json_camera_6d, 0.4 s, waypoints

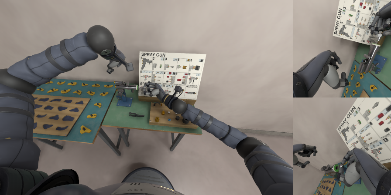R -23 -54 557, -100 -6 5, 8 -74 67, 6, tips 18 32 107, 18 60 108, 6 44 63, -10 42 56, -22 42 51. L -164 -145 499, -47 40 79, -44 66 -60, 18, tips 17 -24 106, 17 -70 107, 6 -43 75, -10 -40 66, -22 -39 60. Base. Camera 1394, 0 -67 -74
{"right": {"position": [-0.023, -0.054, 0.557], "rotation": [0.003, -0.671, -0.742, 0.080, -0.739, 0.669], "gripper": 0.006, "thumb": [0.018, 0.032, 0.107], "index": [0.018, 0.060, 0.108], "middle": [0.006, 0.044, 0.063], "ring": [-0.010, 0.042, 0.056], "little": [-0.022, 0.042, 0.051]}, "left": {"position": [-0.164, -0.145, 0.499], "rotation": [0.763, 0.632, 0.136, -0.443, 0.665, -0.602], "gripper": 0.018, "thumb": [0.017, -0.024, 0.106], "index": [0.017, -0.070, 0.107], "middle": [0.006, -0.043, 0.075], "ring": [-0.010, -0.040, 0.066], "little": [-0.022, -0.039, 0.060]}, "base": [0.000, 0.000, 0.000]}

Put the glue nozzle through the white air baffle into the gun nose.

{"right": {"position": [-0.031, -0.054, 0.558], "rotation": [0.003, -0.671, -0.741, 0.083, -0.738, 0.669], "gripper": 0.000, "thumb": [0.018, 0.037, 0.104], "index": [0.019, 0.052, 0.105], "middle": [0.006, 0.044, 0.063], "ring": [-0.010, 0.043, 0.056], "little": [-0.021, 0.041, 0.051]}, "left": {"position": [-0.164, -0.145, 0.499], "rotation": [0.763, 0.632, 0.137, -0.443, 0.665, -0.602], "gripper": 0.017, "thumb": [0.017, -0.024, 0.106], "index": [0.017, -0.070, 0.107], "middle": [0.006, -0.043, 0.075], "ring": [-0.010, -0.040, 0.067], "little": [-0.021, -0.039, 0.060]}, "base": [0.000, 0.000, 0.001]}
